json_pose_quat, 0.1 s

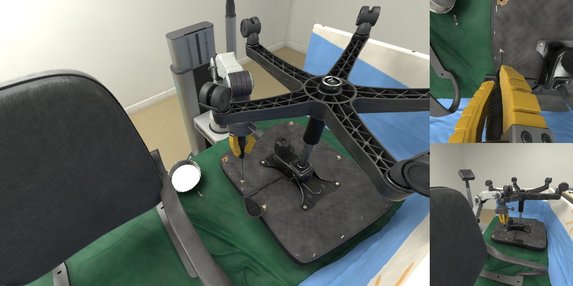R 475 -193 990, 12 -6 -99, -20 98 -8, 16. Camera 837 -494 1549, -59 33 -74, 56 82 -9
{"arm": {"position": [0.475, -0.193, 0.990], "rotation": [0.057, -0.104, 0.992, -0.034], "gripper": 0.016}}

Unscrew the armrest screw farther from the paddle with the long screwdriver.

{"arm": {"position": [0.475, -0.193, 0.986], "rotation": [0.055, -0.208, 0.976, -0.041], "gripper": 0.003}}
